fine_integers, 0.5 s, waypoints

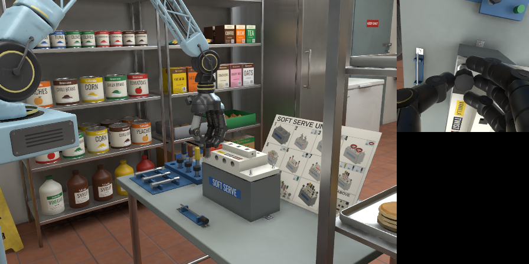R 668 -75 204, -1 0 -100, 100 -8 -1, 25, tips 0 -23 176, 30 12 175, 0 25 178, -30 13 175. Base. Camera -203 -892 527, 69 68 -23, 70 -72 -3
66777,-7489,20417,-23023,-21336,72,2541,0,-2328,17561,3034,1243,17516,0,2543,17839,-3034,1271,17516,0,0,0

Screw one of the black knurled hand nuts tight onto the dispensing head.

67171,-7303,20490,-30616,-6748,65,1025,0,-828,17060,3034,1447,17616,0,1543,17538,-3034,1371,17516,29,1,-1
